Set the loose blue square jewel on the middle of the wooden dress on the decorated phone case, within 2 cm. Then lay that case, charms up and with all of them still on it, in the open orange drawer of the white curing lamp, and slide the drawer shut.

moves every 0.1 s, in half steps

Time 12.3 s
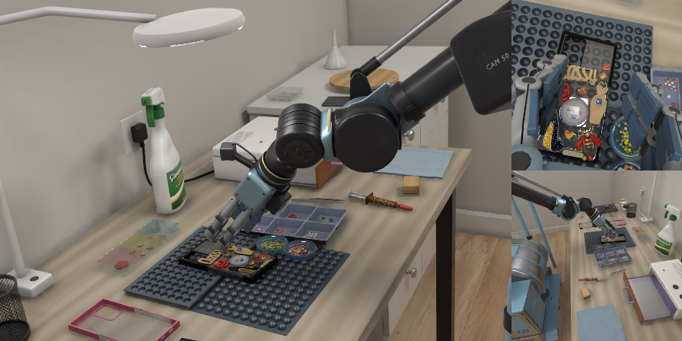C522 R474637517447577536556500583073

R493500478
R496500482500500500517
R496500488
R497500493
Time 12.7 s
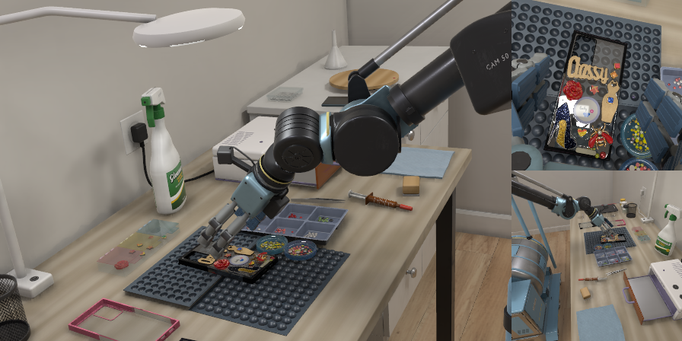C522 R473637513447577536556500583100

R498500496
hold
hold
hold
R492510504
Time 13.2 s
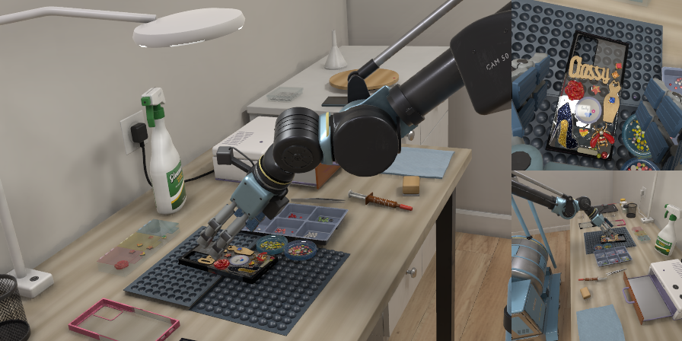C522 R473637513447577536556500583100

R483520510
R478530514
R482534512
R488530506
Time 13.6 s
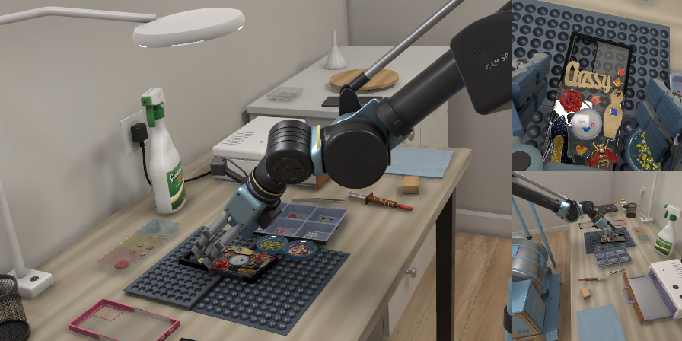C522 R469643516447577536556500583100

R494524501
R500512497
R501506498
hold
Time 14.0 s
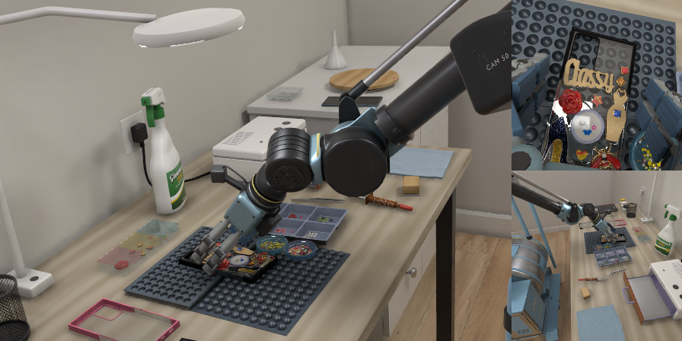C522 R469646516447577536556500583100

R498500499500500500460
R498500499500500500460
R498500499500500500460
R498500499500500500460
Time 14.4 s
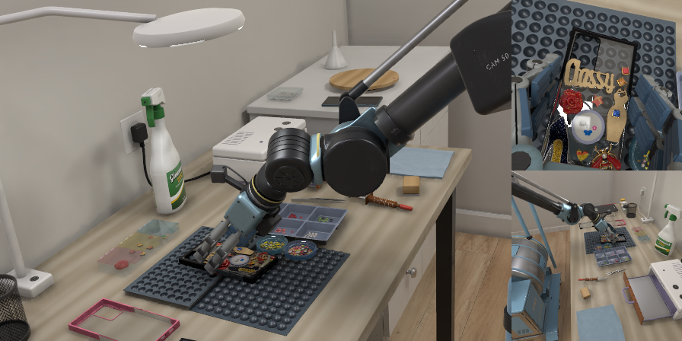C522 R469646516447577536556500583082

R498500499500500500490
R498500499500500500490
R498494499500500500490
R500484497
R501472498
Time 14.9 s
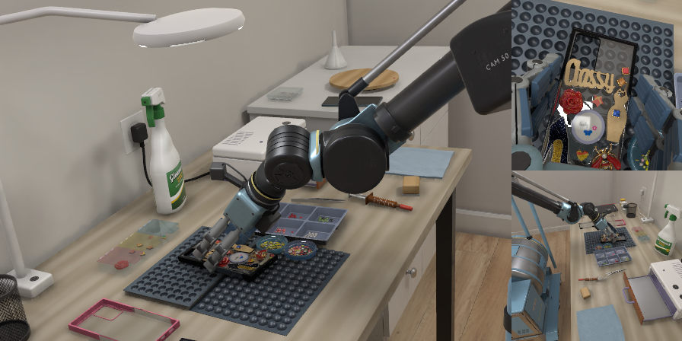C522 R469644516447577536556500583082

R500464497
R498464499
R498472499
R500484500
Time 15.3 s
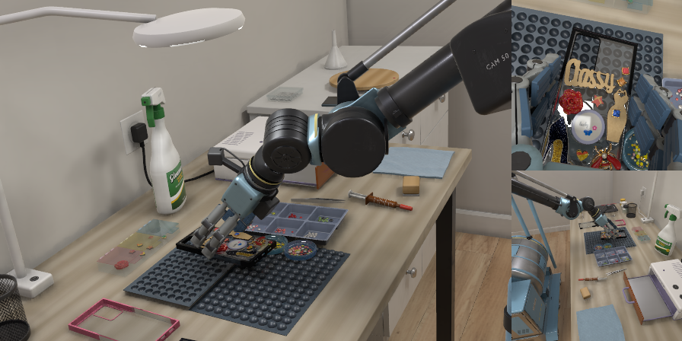C522 R469637516447577535556500583082

R500492497
hold
hold
hold
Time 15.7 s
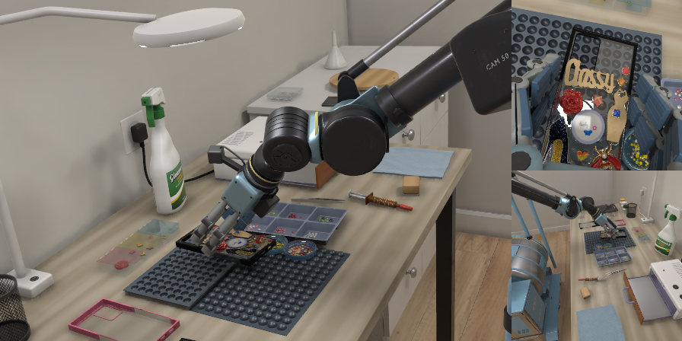C522 R469637516447577536556500583082

R507494515501506498500
R516486533501514498500
R527478556500522500500
R534474570500530500500
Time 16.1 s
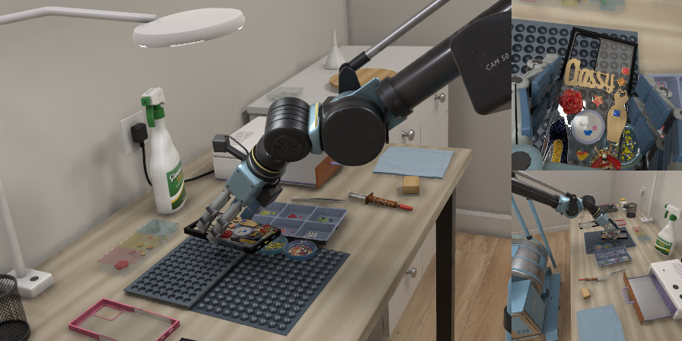C522 R473634524451577541565500576082

R540468585502536501500
R545464593503540500500
R548464598503540500500
R548464598501540498500
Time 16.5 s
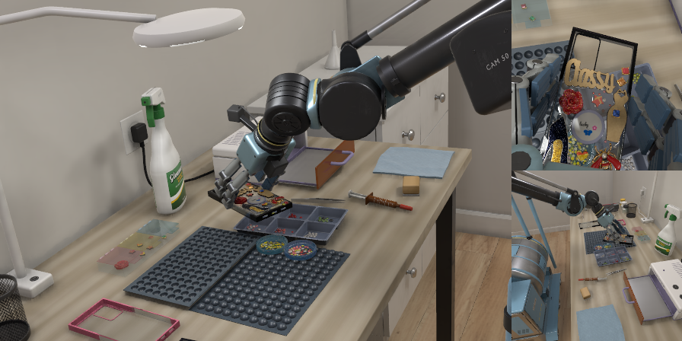C522 R482627543464577553583500556082

R548468598500542500500
R547472600500542500500
R547480600503542500500
R548486598503540500500
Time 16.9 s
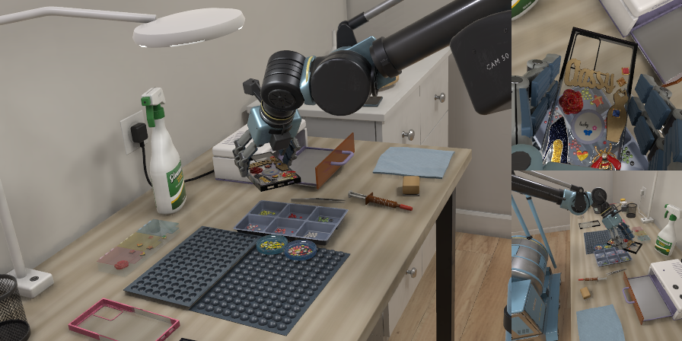C522 R492622564481577561595500530082

R548492598503542500500
R548496598501542498500
R547498597501542498500
R547500597501540498500
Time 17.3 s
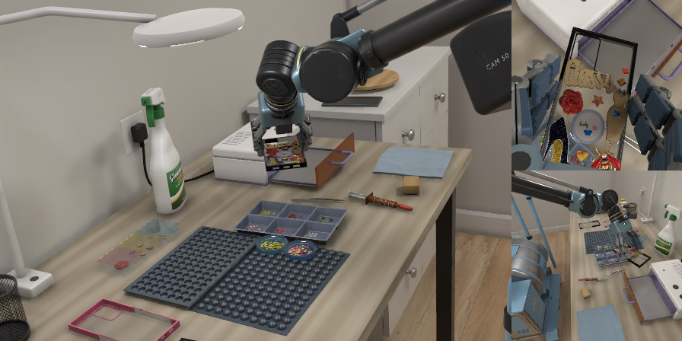C522 R501621584499577564600500501082

R547500597501540498500
R548498595501542498500
R548498595501542498500
R545500596501540498500
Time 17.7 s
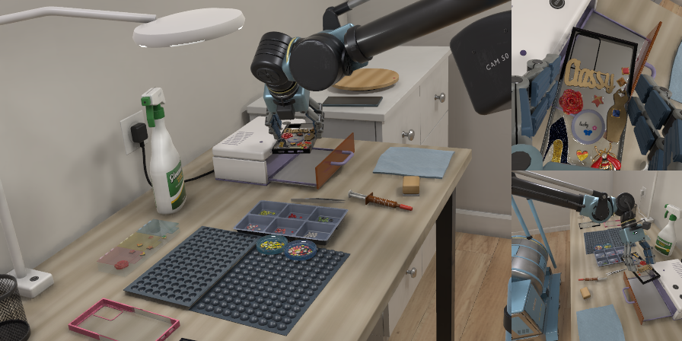C522 R511621604518577561596500473082

R545504596502538501500
R542510589502536501500
R530528561501526498500
R515544530501514498500
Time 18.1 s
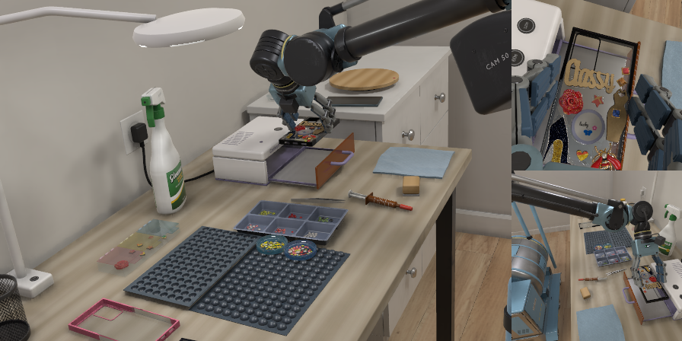C522 R519625620530577556588500453082

R503546510
R500536503
R500518497
R500506497
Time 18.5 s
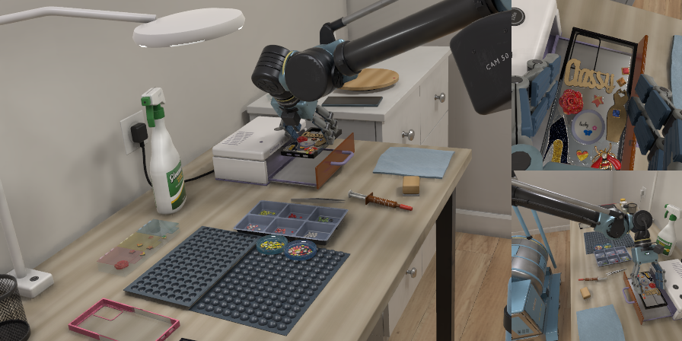C522 R519632620531576557588500452082

hold
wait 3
R495508497
R492520497
R491530499
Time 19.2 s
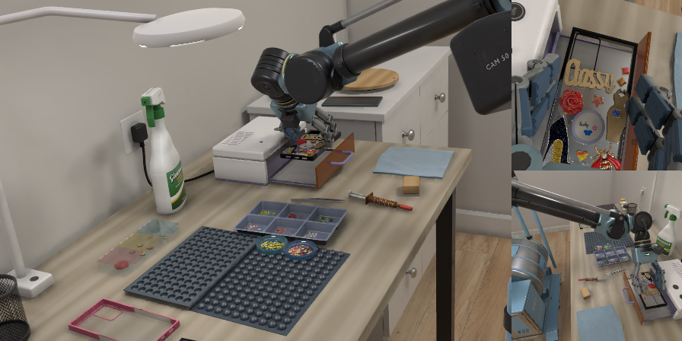C522 R519633620531577556588500452082

R496532499
R498532499
R500532497
R498530499
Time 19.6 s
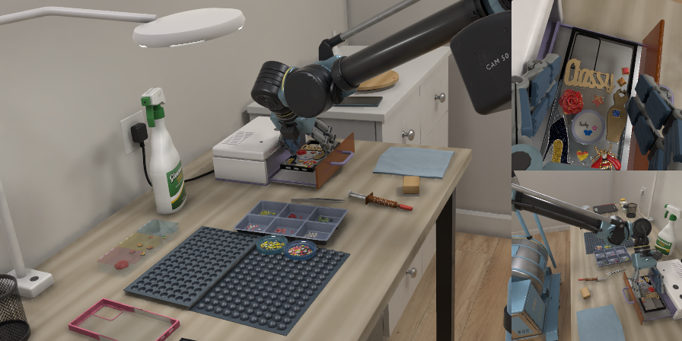C522 R518641620531577557588500452082

R498524499
R498518499
R500514497
R500508497
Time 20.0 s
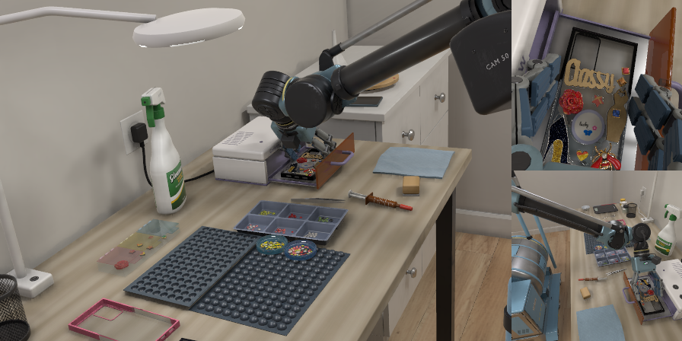C522 R518645621531577557588500452082

hold
hold
R498500499500502500514
R498500499500502500504
